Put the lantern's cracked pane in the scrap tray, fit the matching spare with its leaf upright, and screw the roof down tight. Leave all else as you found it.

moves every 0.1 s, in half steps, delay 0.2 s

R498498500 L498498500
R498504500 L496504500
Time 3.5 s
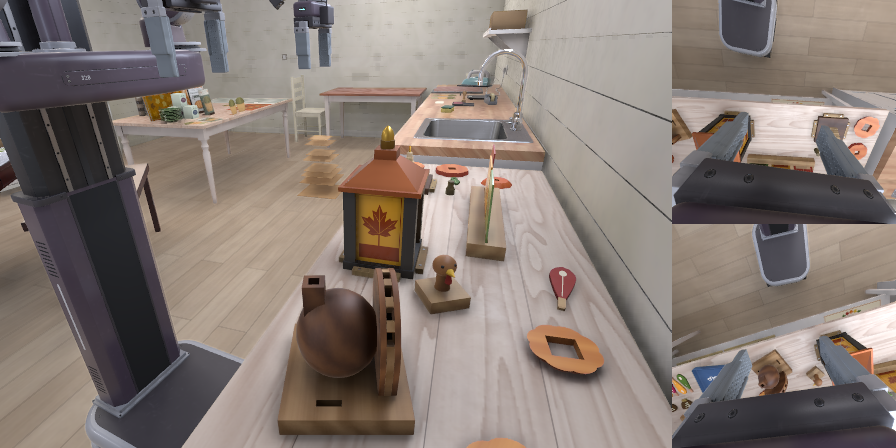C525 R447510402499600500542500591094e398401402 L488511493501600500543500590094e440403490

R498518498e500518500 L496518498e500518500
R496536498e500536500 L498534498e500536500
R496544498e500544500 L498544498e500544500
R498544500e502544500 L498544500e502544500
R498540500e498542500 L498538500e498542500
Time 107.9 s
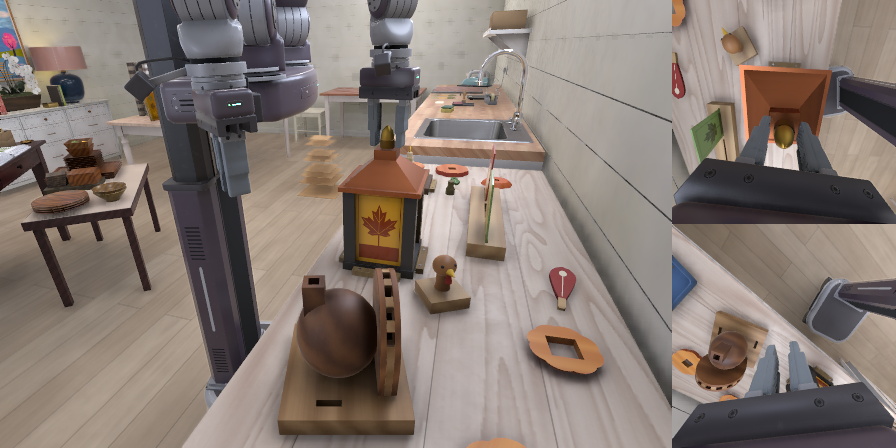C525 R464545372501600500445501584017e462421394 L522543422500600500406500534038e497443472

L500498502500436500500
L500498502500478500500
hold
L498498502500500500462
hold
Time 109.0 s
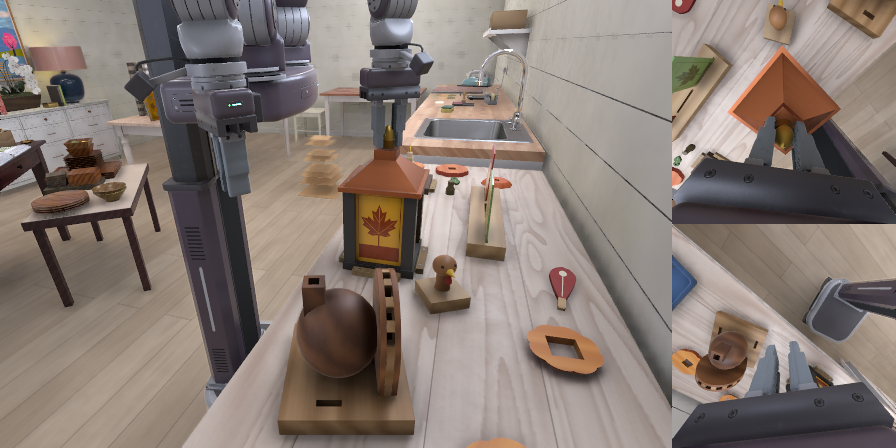C525 R464545372501600500445501584017e462421394 L522543422500600500402500481026e497444472

L500500502500610502500
L500500502500610502500
L500500502500610502500
L500500502500610502500
L500500502500612502500
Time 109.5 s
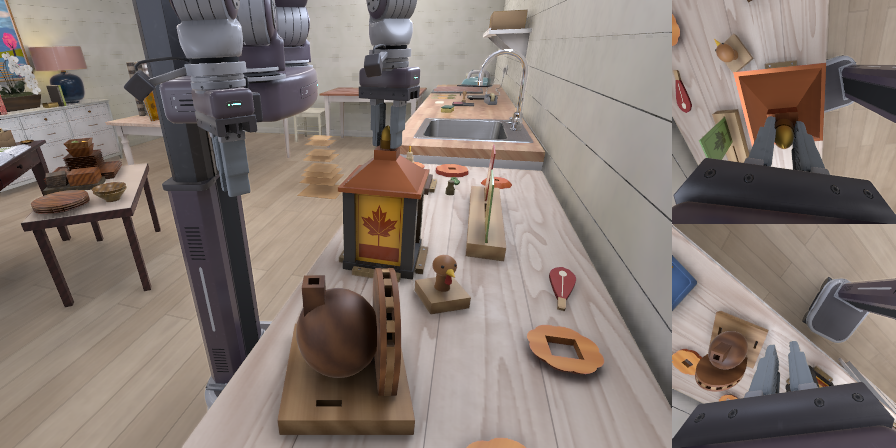C525 R464545372501600500445501584017e462421394 L522543422501600500431500572026e497444472

L500500502500610502500
L500500502500610502500
L502500502500610502500
L502500502500610502500
L502500502500610500500
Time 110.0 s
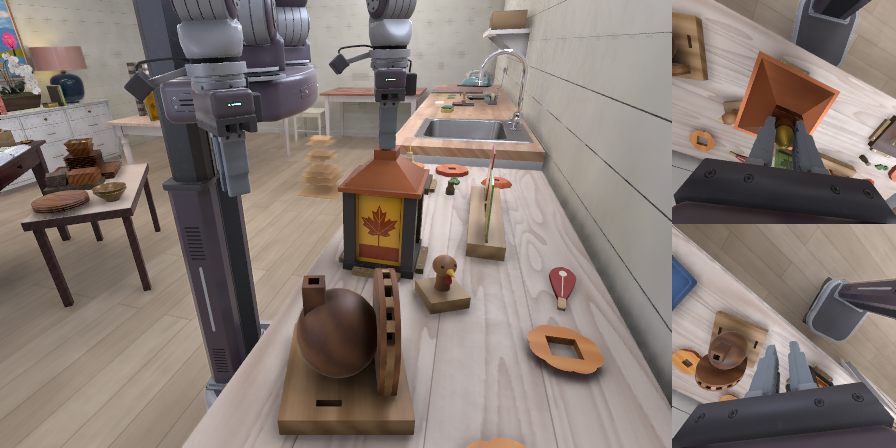C525 R464545372501600500445501584017e462421394 L522543422500600500518500598026e497443472

L500500500500610500500
L500500500498610500500
L500500500498610500500
L500500500500612500500
L500500500500612502500
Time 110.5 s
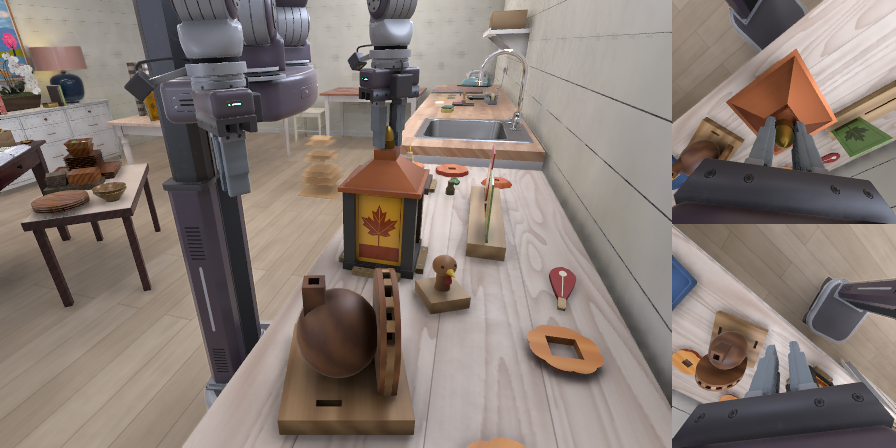C525 R464545372501600500445501584017e462421394 L522543423500600500597500525026e497444472

L500500500500610502500
L500500500498610502500
L498500500498610502500
L498500500500610502500
L498500500500612502500
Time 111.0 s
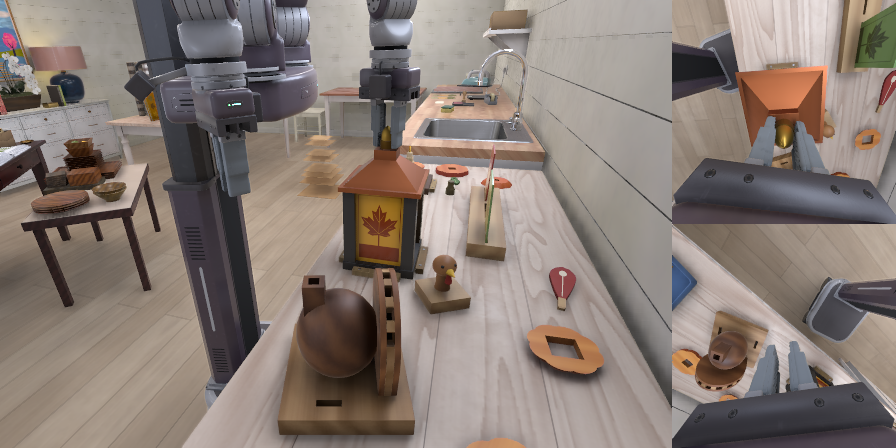C525 R464545372501600500445501584017e462421394 L522543423501600500571500429026e497444472

L498500500500610502500
L498500502500610502500
L498500502500610502500
L498500502500610502500
L498500502500604502500
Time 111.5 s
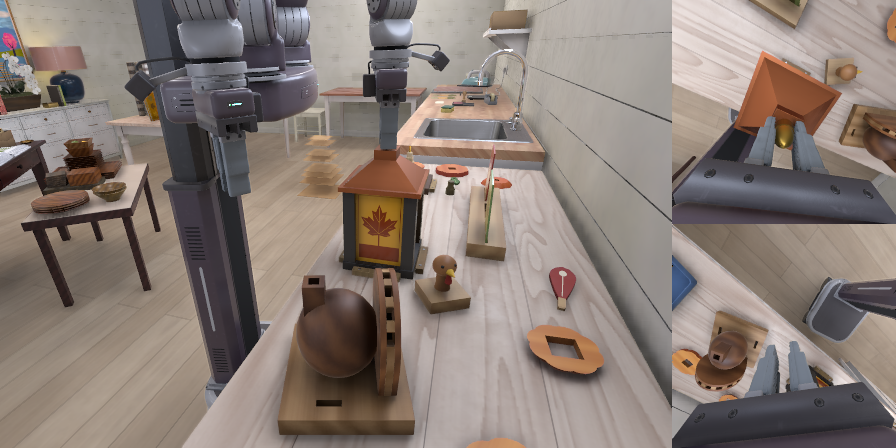C525 R464545372501600500445501584017e462421394 L522543422501600500475500403026e497444472

L498500502500564502500
L498500502500522500500
L500498502500498500500
hold
hold
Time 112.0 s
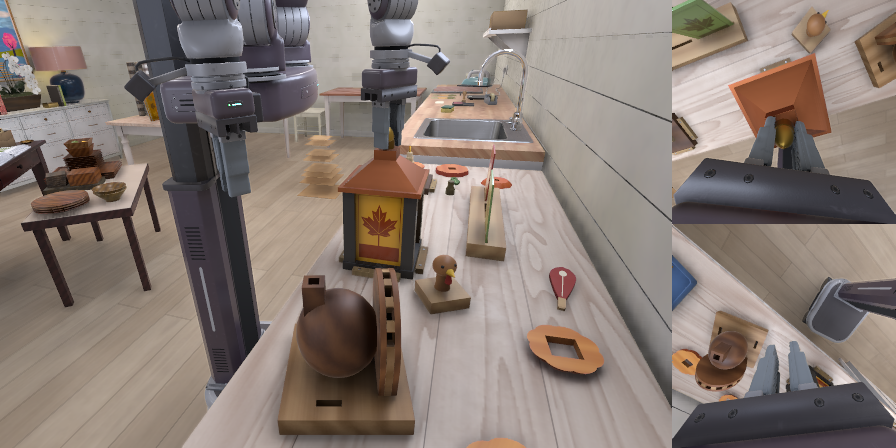C525 R464545372501600500445501584017e462421394 L522543422500600500426500433026e497444472

hold
hold
L498498502500498500512
hold
hold
hold
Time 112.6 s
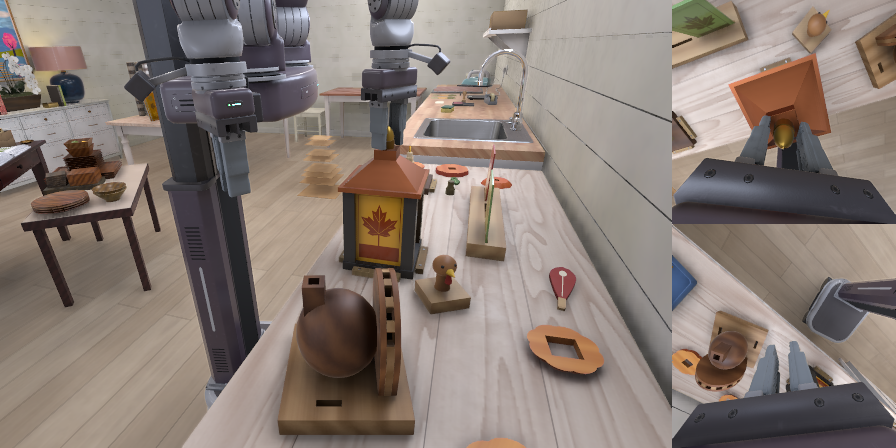C525 R464545372501600500445501584017e462421394 L522543422500600500427500432038e497444472

L500500502500494500500
L500500502500460498500
L500498502500418498500
L498498502500398500500
L500498502500400500500
L500498502500434498500
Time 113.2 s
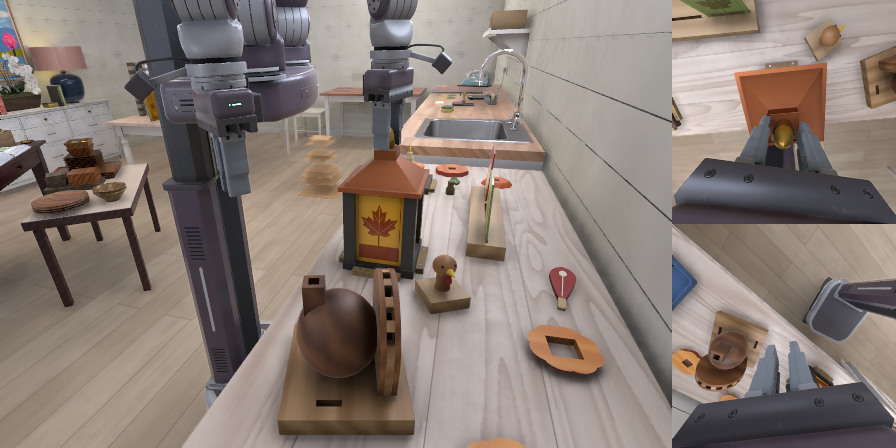C525 R464545372501600500445501584017e462421394 L522543422500600500460500408038e497444472

hold
L498500504500496500500
L498500504500500500462
L500498502
hold
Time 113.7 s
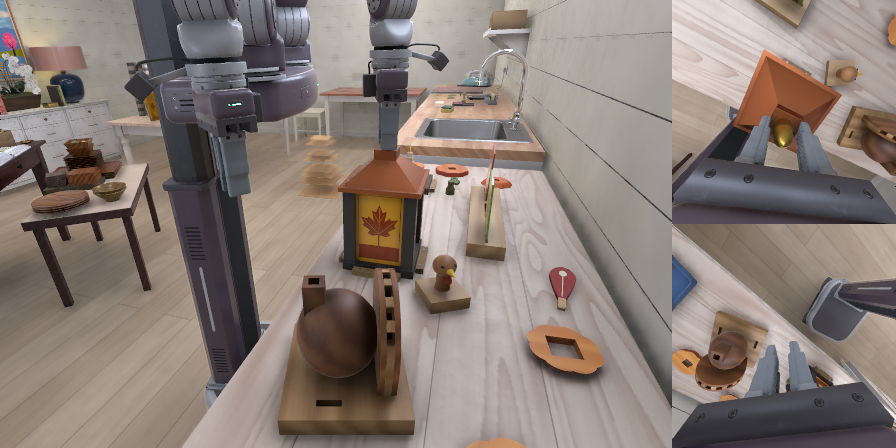C525 R464545372501600500445501584017e462421394 L522543422500600500499500400035e497444472

hold
L500498502500504500500
L500498502500532500500
L500498502500564500500
L498498502500578502500
L498498502500576502500
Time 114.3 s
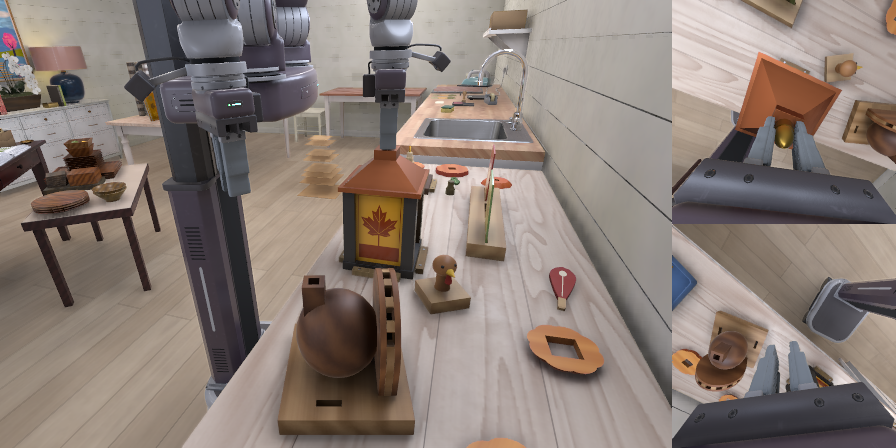C525 R464545372501600500445501584017e462421394 L522543422501600500476500403026e497444472

L498498502500552500500
L500498502500522500500
hold
hold
L500498502500502500524
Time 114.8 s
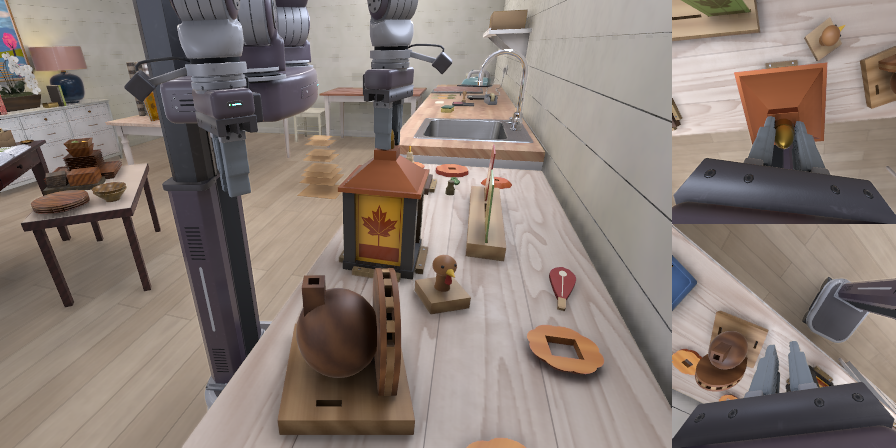C525 R464545372501600500445501584017e462421394 L522543422500600500443500418026e497444472

hold
hold
hold
L498496502500500500516
L498478502
